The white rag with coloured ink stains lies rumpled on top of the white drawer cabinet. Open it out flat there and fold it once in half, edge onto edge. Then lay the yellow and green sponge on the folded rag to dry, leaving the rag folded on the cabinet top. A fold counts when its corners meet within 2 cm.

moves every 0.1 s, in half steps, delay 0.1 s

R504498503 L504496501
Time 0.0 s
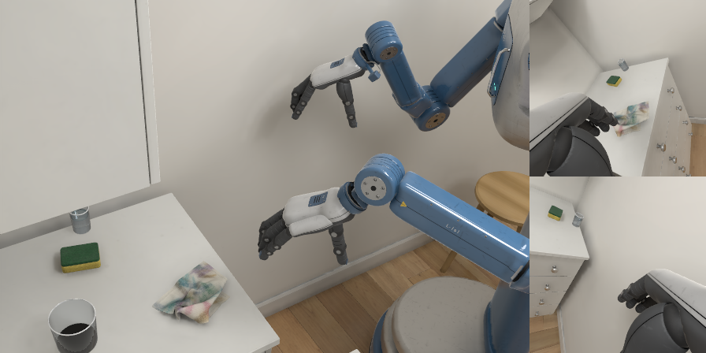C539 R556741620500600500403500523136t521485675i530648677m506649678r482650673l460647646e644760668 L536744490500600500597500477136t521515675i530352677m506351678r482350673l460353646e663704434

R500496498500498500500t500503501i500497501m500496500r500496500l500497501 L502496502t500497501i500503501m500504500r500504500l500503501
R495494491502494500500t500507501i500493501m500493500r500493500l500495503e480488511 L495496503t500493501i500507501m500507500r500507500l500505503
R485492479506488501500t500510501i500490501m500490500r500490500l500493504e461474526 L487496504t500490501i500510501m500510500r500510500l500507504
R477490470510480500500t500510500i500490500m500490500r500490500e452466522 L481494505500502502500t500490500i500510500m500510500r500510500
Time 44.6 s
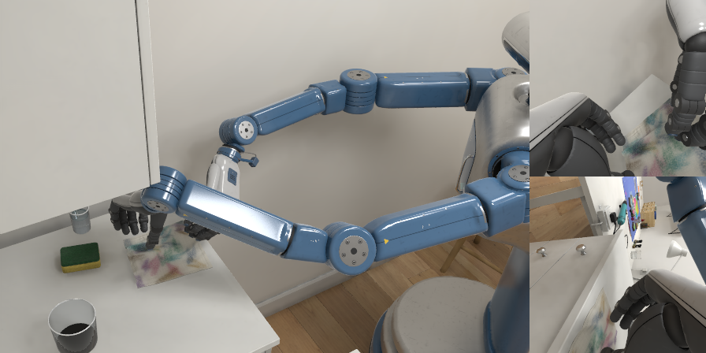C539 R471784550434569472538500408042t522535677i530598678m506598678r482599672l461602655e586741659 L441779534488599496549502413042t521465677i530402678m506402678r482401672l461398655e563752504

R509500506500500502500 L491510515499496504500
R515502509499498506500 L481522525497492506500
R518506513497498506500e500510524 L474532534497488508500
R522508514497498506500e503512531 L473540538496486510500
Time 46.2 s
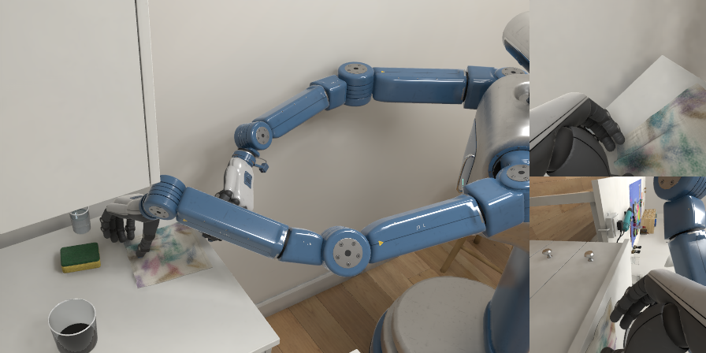C539 R479789554429562467542500409042t522535677i530598678m506598678r482599672l461602655e587745676 L431796544481598490559503419050t521470676i530398678m506398678r482397672l461395655e563761510

L499504508t501504500i500498500m500498500r500498500l500498500
L499502508500500500500t501507500i500495500m500495500r500495500l500495500
L501502506t502504501i500498501m500498500r500498500l500498500
R504496503 L501502506t502507501i500495501m500495500r500496500l500495500
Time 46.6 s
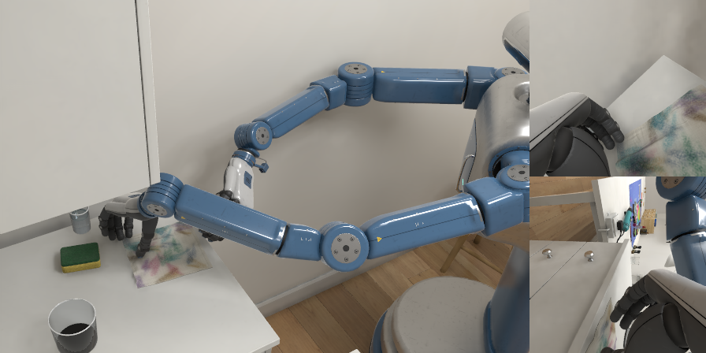C539 R479789554429562467542500409042t522535677i530598678m506598678r482599672l461602655e587745676 L430796545482598490559502419060t521475676i530394678m506394678r482393672l461390655e562760512

L501502506t502508500i500493500m500495500r500495500l500495500
L505496505i499492500
L510486500t501499500i500503500m500503500r500502500l501502500
L523468496503504496500t500490500i500511500m500508500r500508500l501506500
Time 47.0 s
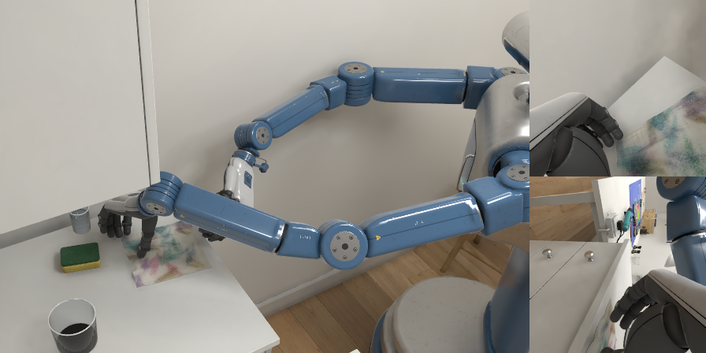C539 R479789554429562467542500409042t522535677i530598678m506598678r482599672l461602655e587745677 L429796546482598489559502419073t522482676i530387678m506389678r482388672l460385655e561759513

L540456493505508493500t499486501i500512500m500511500r500511500l500509500
L561458490508512489500t499488500i500505500m500505500r500505500l500510500
L575472487509514485500t500497500i500504500m500505500r500504500l500504500
L584480484509516481500t500497500r500503500l500503500
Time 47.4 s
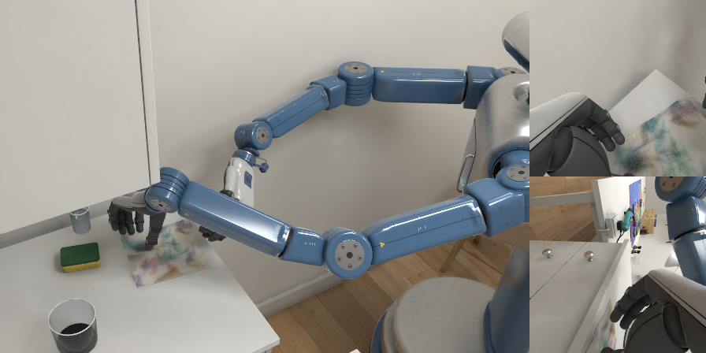C539 R479788554429562467542500409042t522535677i530598678m506598678r482599672l461602655e587745677 L439789544486599494554502416047t521468677i530399678m506399678r482398672l461396655e563760508

R502498500 L584486486508516479500t500495499i500504499m500502499e511502471
L567488489507512483500t501483497i500509498m500505499
R504496501 L546490492504508487500t500499500i500501500m500501500
L525494498504504490500i500497501m500499501
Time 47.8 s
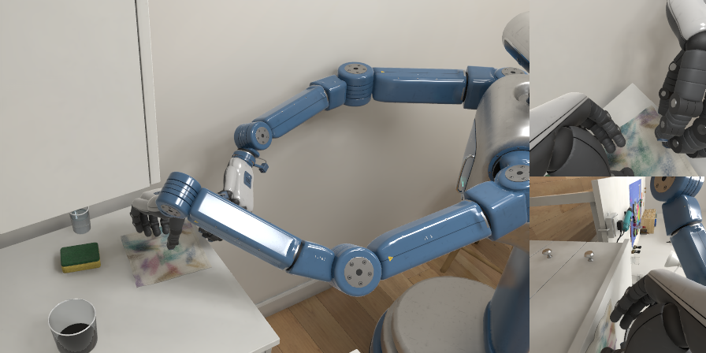C539 R479789554429562467542500409042t522535677i530598678m506598678r482599672l461602655e587745677 L454787542496600499546501411031t522457675i530407677m506404677r482401672l461398655e567764498

hold
Lm500499500
hold
Lt500501500
